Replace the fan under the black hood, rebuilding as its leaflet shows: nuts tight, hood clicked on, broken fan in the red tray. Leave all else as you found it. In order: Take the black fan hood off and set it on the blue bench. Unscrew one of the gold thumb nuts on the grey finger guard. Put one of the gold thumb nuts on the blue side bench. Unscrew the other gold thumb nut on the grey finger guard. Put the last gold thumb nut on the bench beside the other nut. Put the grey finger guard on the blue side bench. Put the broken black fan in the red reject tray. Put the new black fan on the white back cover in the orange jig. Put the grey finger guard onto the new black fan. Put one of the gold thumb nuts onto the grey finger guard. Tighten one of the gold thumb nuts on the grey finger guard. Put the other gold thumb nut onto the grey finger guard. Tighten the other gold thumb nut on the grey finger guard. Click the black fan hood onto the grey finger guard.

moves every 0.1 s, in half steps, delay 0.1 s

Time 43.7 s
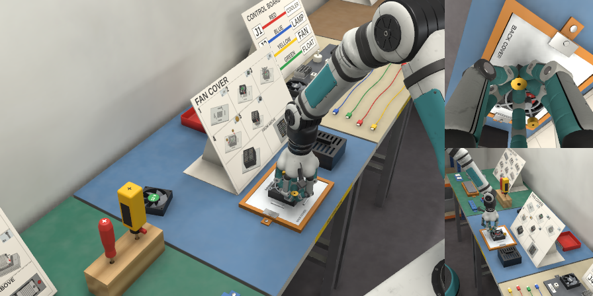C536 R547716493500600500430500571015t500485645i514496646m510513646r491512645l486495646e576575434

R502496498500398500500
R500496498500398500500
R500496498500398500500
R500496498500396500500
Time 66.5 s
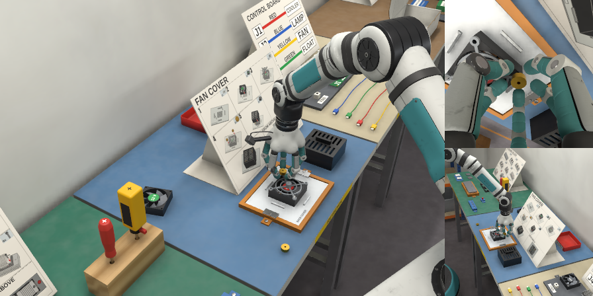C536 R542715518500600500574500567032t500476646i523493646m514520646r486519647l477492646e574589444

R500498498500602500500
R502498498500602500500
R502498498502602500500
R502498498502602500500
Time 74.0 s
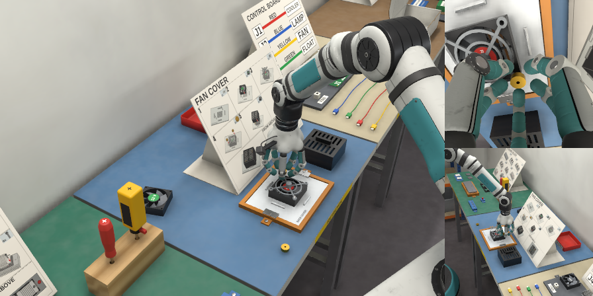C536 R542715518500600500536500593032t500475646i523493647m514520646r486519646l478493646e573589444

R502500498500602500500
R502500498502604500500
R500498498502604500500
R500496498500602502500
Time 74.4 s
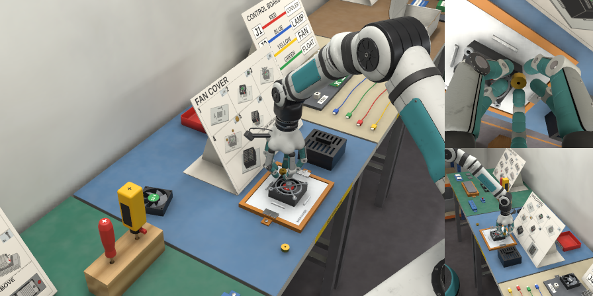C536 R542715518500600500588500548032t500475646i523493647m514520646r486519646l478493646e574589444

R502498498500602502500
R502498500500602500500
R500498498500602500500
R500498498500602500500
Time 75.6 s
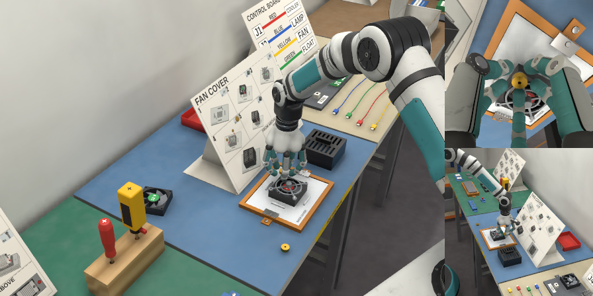C536 R542715518500600500557500418032t500476646i523493647m514519647r486519646l478493646e574589444

R502500498500492500500t500505500i496501500m497496500r505492500l504501500
R500498498500484500500t500505500i496501500m497496500r503496500l504502500
R500498498500452500500t500504500i495501500m497496500r503497500l504502500
R502498498502418500500t500501499i499500499m499498499r502498499l501501499
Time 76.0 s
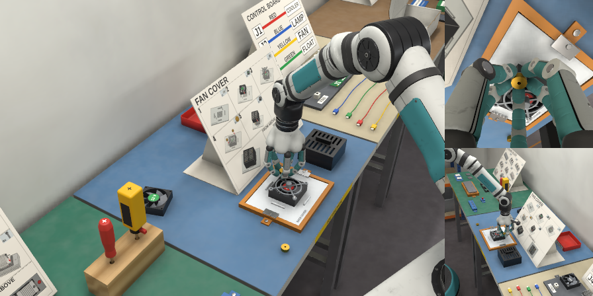C536 R542716518500600500563500422019t500483647i518494647m510515647r490513647l483494646e574589444

R502498498502402500500t500506496i491503495m494491494r507491494l508503495
R502498500500398500500t500511493i484505490m490485489r511485489l515505490
R500498500500396500500t500514492i481506488m488482487r513484487l519506488
R500496500500398500500
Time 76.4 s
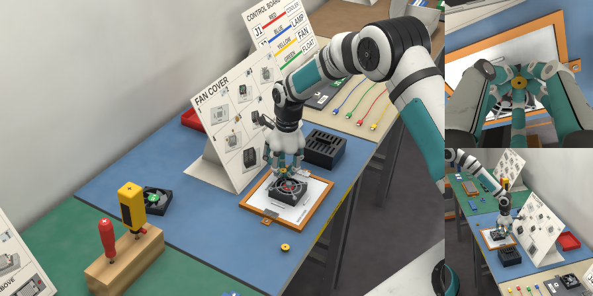C536 R542716518500600500598500481015t500484646i516495646m509513646r491511646l485495645e574589444

R500496498500398500500i482504489m489484488l517506489
R500496498500398500500
R500496498500398500500
R500496498500396500500
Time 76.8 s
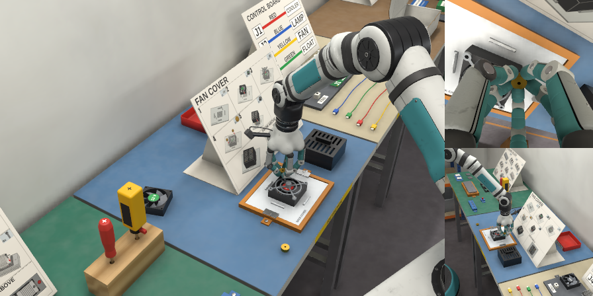C536 R542716518500600500583500556014t500485646i515496645m509513646r491511646l485495645e574589444

R500496498500396500500
R500496498500398500500
R500496498500398500500
R500496498500398500500i481503489r514486488
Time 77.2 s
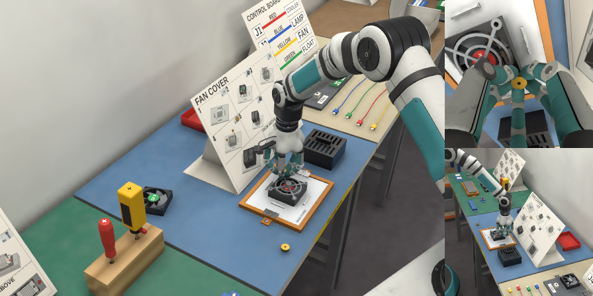C536 R542716518500600500518500598014t500485646i515496645m509513646r491511646l485495645e574589444

R500496498500398500500
R500496498500398500500
R500496498500398500500
R503496497500396500500
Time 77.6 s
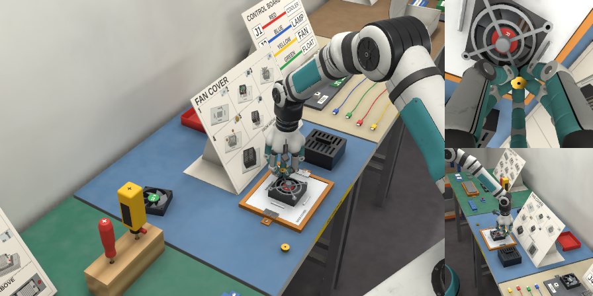C536 R542716518500600500435500576014t500485646i515496645m509513646r491511646l485495645e574589444

R503496497500396500500
R500496498500398500500
R500496498500398498500
R500496498500398498500i481502489
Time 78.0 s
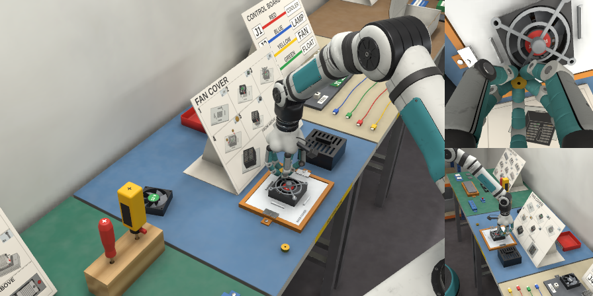C536 R542716518500600500400500508014t500485646i515496646m509512646r491511646l485495645e574589444

R500496498500398500500
R502496498500398500500
R502496498500398500500
R502496498500396500500
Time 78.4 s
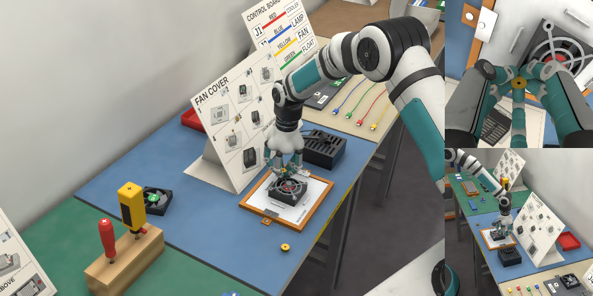C536 R542716518500600500424500435014t500484646i515495646m509512646r491511646l485495645e574589444

R502496498500396500500
R502496498500398500500
R500496498500398500500
R500496500500422500500
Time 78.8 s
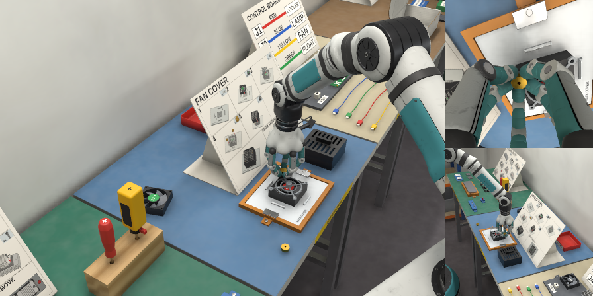C536 R542716518500600500493500400014t500485646i515495646m509512646r492511646l485495645e573589444

R502496500500462500500
hold
Rt500509495i487501492m492490492r509491492l511503494
hold
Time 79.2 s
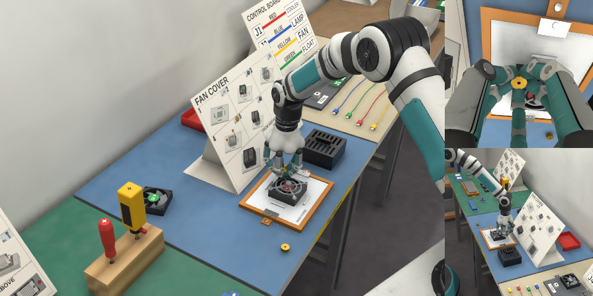C536 R542715518501600500520500402014t500485646i515495646m509512646r492511646l485495645e573589444

R500496498502502502500t500505497i493501496m496495496r505495496l506501497
R500496498502504502500t500501500i499500500m500499500r500499500l500501500
R502496498500508500500t500499500i499500500m500499500r499500500l499500500
R502496498500510500500i500500499m500500499
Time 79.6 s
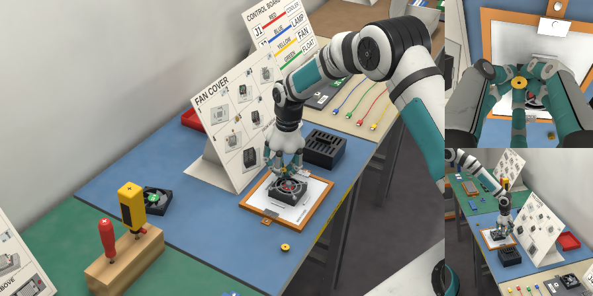C536 R542715518500600500517500401017t500483646i516494646m510514646r491512646l484495646e574589444

R500496498500532500500t500500499i500500499m500500499r500500499l500500499
R500496498500570500500t500499499i501500499m500501499r500501499l499500499
R502498498500594500500t500496500i504499500m503504500r497504500l495498500
R502498498500602500500t500493500i507498501m504505501r495507501l494498501
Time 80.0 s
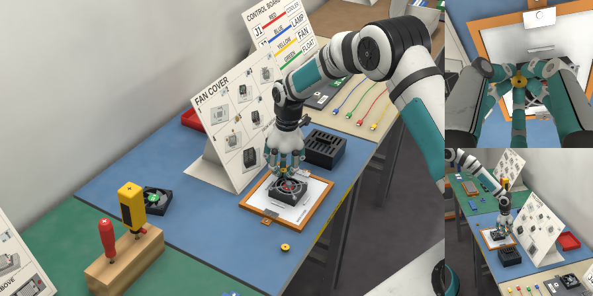C536 R542715518500600500480500402019t500481646i518494646m511514646r490513646l483495645e574589444

R502498498500602500500m503505501
R500498500500602500500t500497501i503499501l497499501
R500498500500602500500
R502500498500602502500t500501500
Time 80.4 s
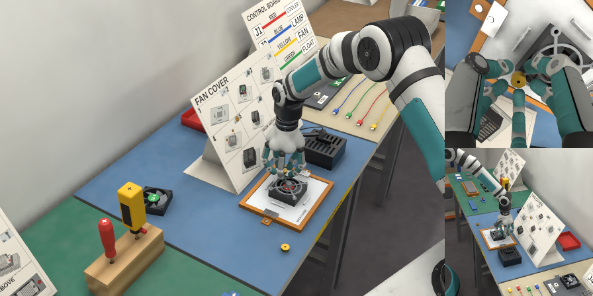C536 R542715518500600500416500445033t500475647i524492647m514519647r486520647l478493646e574589444

R502500498500604502500
R502498498500604500500
R500498498500602500500
R500498498500602500500
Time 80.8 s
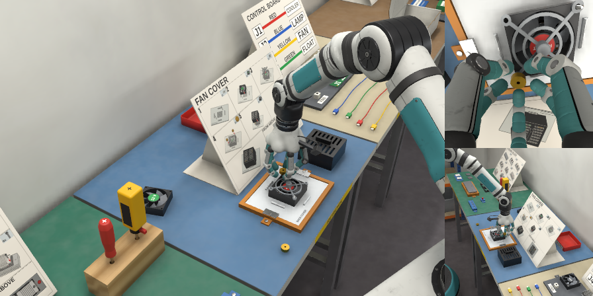C536 R542715518500600500405500531033t500476646i524492647m514520647r485520647l477493646e574589444

R502498498500602500500
R502498498500602500500
R502498498500602502500
R500498500500602502500
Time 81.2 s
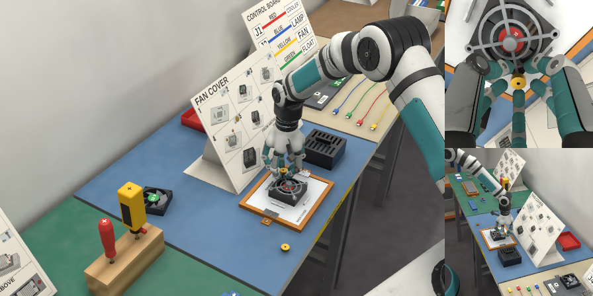C536 R542715518500600500446500584033t500476646i524492647m514520647r485520647l477493646e574589444

R502498500500602500500
R502498498500602500500
R500498498500602500500
R500498498500604500500
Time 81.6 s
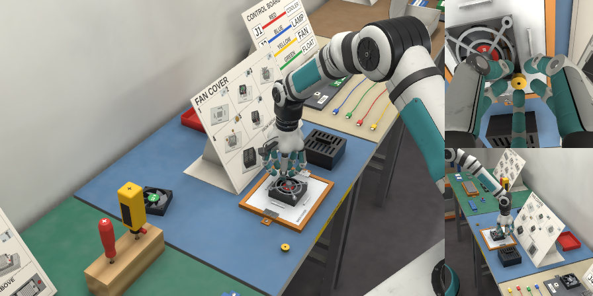C536 R542715518500600500521500598033t500476646i524492647m514520647r485520647l477493646e574589444

R502498498500604500500
R502498498500602500500
R502498498500602500500
R500498498502602500500
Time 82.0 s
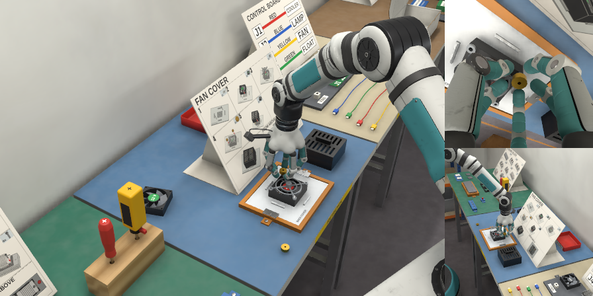C536 R542715518500600500585500553033t500476646i524492647m514520647r485520647l477493646e574589444

R502498498502602500500
R502498498500602502500
R502498500500602502500
R500498500500602500500
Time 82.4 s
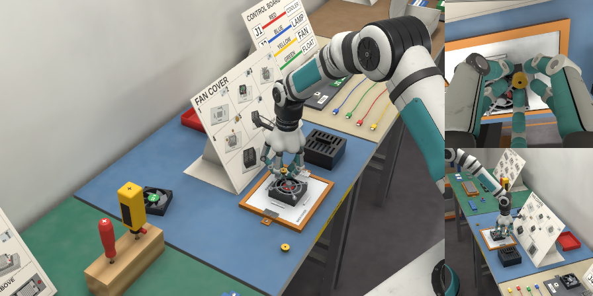C536 R542715518500600500598500478033t500476646i524492647m514520647r485520647l477493646e574589444

R500498498500602500500
R500498498500592500500
R502498498500554500500
R502498498500518500500
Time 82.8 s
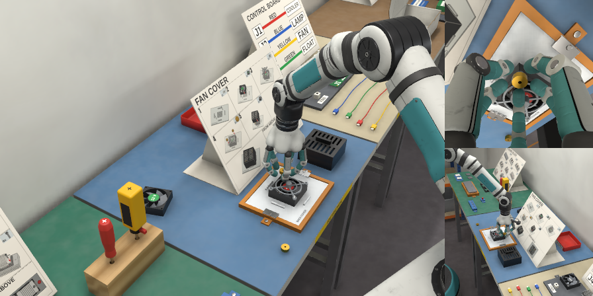C536 R542715518500600500560500420033t500476646i524492647m514520647r485520647l477493646e574589444

hold
hold
R502498500500496500500t500502500i498501500m499498500r502498500l502500500
R502498500500494500500t500505500i494502500m497495500r504495500l505502500
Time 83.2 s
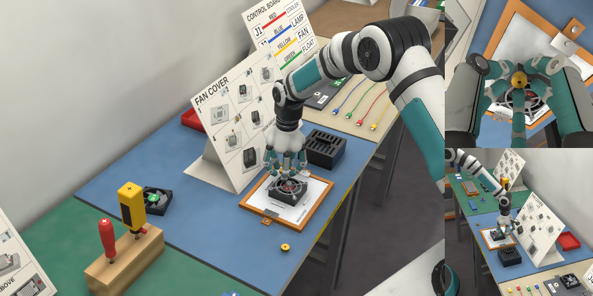C536 R542715518500600500557500418033t500476646i523492647m514520647r485520647l477493646e574589444

R502498498500492500500t500508500i491503500m495493500r505493500l508503500
R502498498500482500500t500505500i494502500m497496500r503495500l505502500
R502498498500448500500t500505500i494502500m497495500r503495500l505502500
R500498498500416500500t500502499i496502498m498497498r503496498l504501498
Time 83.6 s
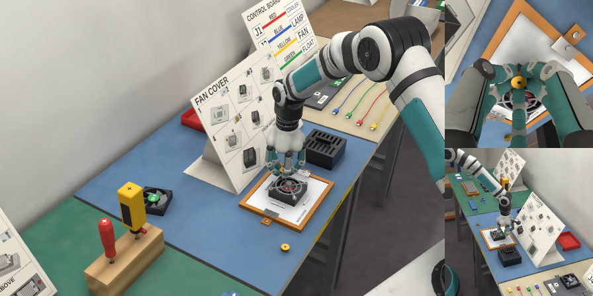C536 R542715518500600500568500427019t500482647i516494647m510514647r490514647l484495647e574589444

R500498498500402500500t500507496i489503494m494491494r507491494l510503494
R502500498500398500500t500512493i483505488m489485488r511486489l516506489
R502498498502396500500t500514492i480506486m488483487r512484487l519508487
R502496498500396500500t500513492i481505487l518508488
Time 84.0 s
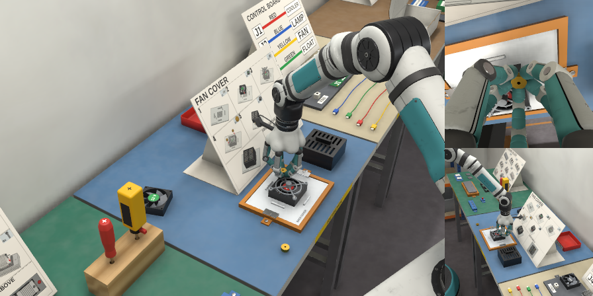C536 R542715518500600500600500503015t500484646i515496646m509513646r491512646l486494646e574589444

R500496500500398500500m490483488r511485488
R500496500500398500500
R502496498500398500500l517509488
R502496498500398500500
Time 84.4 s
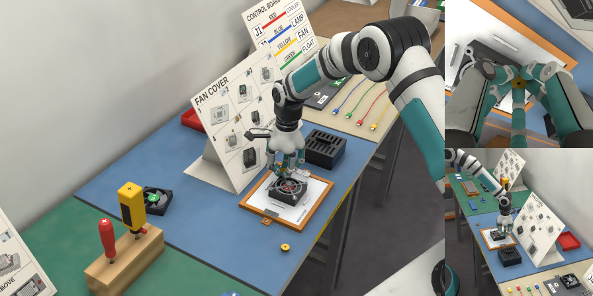C536 R542715518500600500568500573014t500485645i514496646m509513646r491512646l486494645e574589444

R502496498500398500500
R500496500500396500500
R500496500500396500500
R502496498500398500500
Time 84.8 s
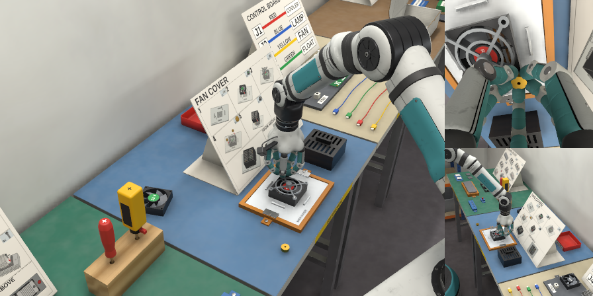C536 R542715518500600500496500600014t500485645i514496646m509513646r491512646l486495645e574589444

R502496498500398500500
R502496498500398500500i481504488
R500496498500398500500
R500496498500398500500
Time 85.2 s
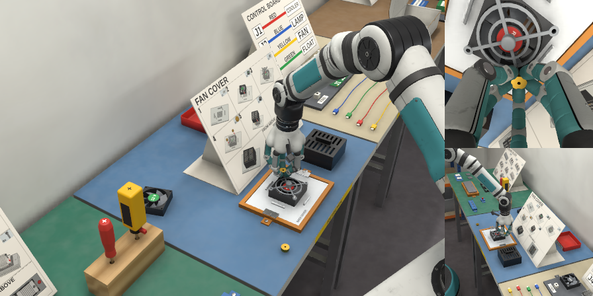C536 R542715518500600500434500575014t500485645i514496646m509513646r491512646l486495645e574589444

R500496498500398500500
R502496498500396500500i481504488m490483488l516510489
R502496498500396500500
R502496498500398500500
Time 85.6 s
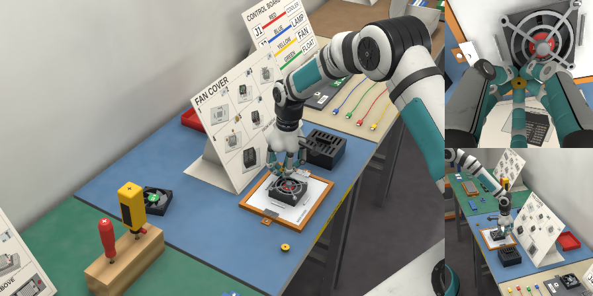C536 R542715518500600500400500505014t500485645i514495646m509513646r491512646l486495645e574589444

R500496498500398498500
R500496498502398498500
R502496498500398500500
R502496498500398500500
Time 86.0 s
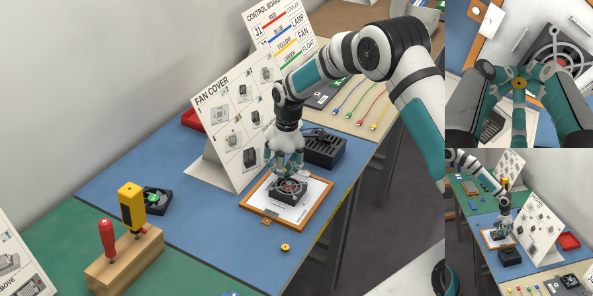C536 R542715518500600500425500433014t500485645i514495646m509513646r492512646l486495645e574589444

R502496500500396500500
R500496498500396500500
R500496498500398500500
R502496498500426500500
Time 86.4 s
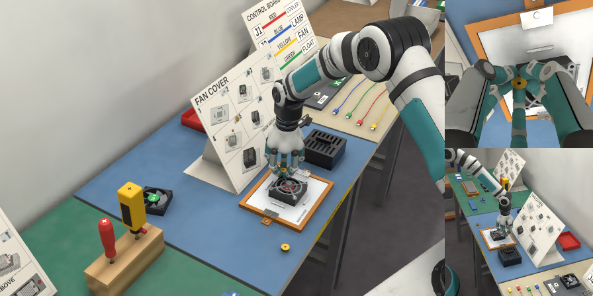C536 R542715518500600500495500400014t500485645i514495646m509513646r492512646l486496645e574589444

R502496498500468500500
hold
Rm490482488r509485489l517509489
Rt500512493i482504489m490483488r509485490l516508489
Rt500506497i491502495m495492495r504493495l508504495
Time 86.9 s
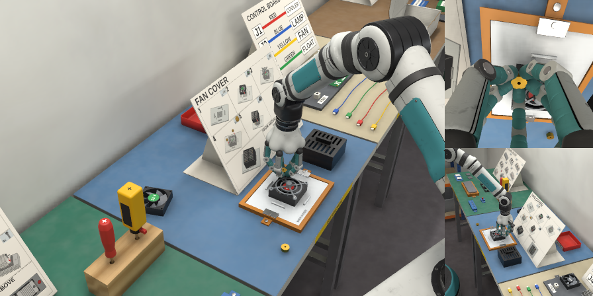C536 R542715518500600500519500402014t500485645i514495646m510512646r492512646l486496645e574589444

R502496500500504502500t500500499i500501500m499500500r501500500l500501500
R502496500500508500500t500499500i501500500m500501500r500501500l499500500
R500496498500510500500
R500498498500536500500t500499500i500500499m500500499r500500499l500500499
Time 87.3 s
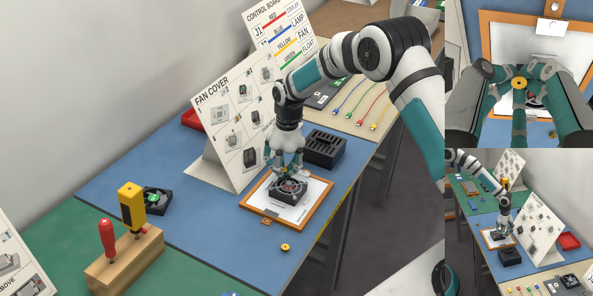C536 R542715518500600500515500401018t500483646i516495647m510514647r491514647l484495646e574589444

R502498498500574500500i501499499m501501499r499500499l499500499
R502498498500596500500t500495500i506498500m503504500r496504500l495498500
R502498498500602500500t500494500i508498500m504505500r494505500l493497500
R502498498500604500500i506499501m503504501l494498501
